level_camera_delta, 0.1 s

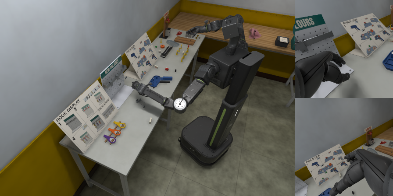R 353 751 1511, -79 54 -30, -31 8 95, 81, tips 13 -10 103, 18 89 104, 3 90 105, -11 90 102, -24 88 86. L -76 1055 1196, 8 87 48, 67 31 -68, 31, tips 13 -31 104, 18 -74 106, 3 -75 105, -7 -28 56, -17 -29 51. Base. Camera 1154, 0 70 71, 100 0 0

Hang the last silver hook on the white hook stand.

R500500500500500500500 L495533447513485488501t500500500i500500500m500500500r500500500l501500500 B500500500
